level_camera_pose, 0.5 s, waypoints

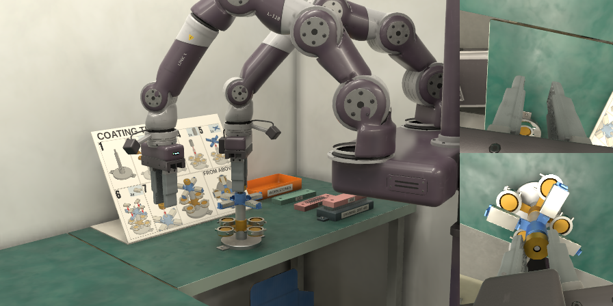R 14 372 1423, 0 100 0, 21 0 98, 27. L -149 361 1273, 1 100 0, -66 1 75, 28. Base. Camera 519, -1 20 98, 100 3 0
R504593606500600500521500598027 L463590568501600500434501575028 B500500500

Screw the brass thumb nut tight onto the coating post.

R504593606499600500598501522000 L463590568501600500434500575028
